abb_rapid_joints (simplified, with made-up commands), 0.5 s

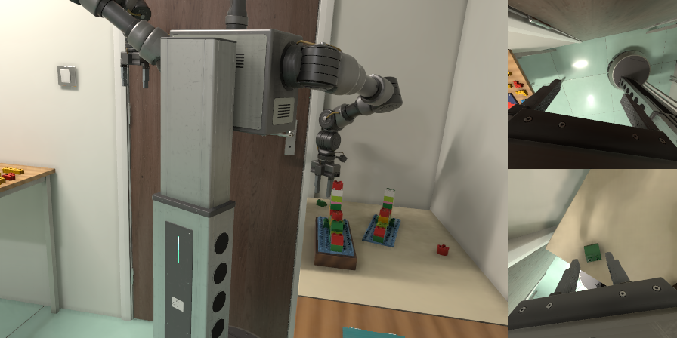R joints 81 17 -115 93 -63 -10 2, 483 -144 55, 0 0 -100, -27 -96 0, 47. L joints 44 140 -38 138 -73 34 109, 140 546 426, 0 0 -100, 0 -100 0, 110. Torso joints 795. Base. Camera -896 -687 496, 82 52 -24, 55 -84 6
T_ROB_R: MoveAbsJ [81.3,17.0,-115.4,93.5,-62.7,-10.1,1.7], v10, fine, tool0;
T_ROB_R: g_MoveTo 47.4;
T_ROB_L: MoveAbsJ [43.7,140.2,-38.4,138.3,-72.7,34.0,109.4], v10, fine, tool0;
T_ROB_L: g_MoveTo 110.0;
Set_torso [794.9];
Set_base [0.0,0.0,0.0];

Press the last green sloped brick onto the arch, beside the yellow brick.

T_ROB_R: MoveAbsJ [77.2,15.9,-116.6,88.1,-59.7,-11.5,-1.2], v80, fine, tool0;
Set_base [0.1,0.0,0.0];
